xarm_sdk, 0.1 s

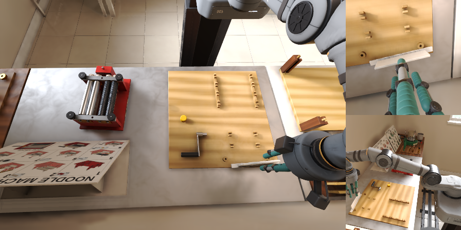R 723 76 110, -1 0 -100, -55 84 1, 32. Base. Camera 763 -239 632, -37 3 -93, 4 100 2
arm.set_servo_cartesian([723.2, 75.9, 110.4, 179.7, -0.2, -146.9])
arm.set_gripper_position(210)
base.move(0.0, 0.0, 0.0)

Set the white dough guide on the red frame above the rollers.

arm.set_servo_cartesian([720.5, 76.5, 94.9, 180.2, 0.6, -146.9])
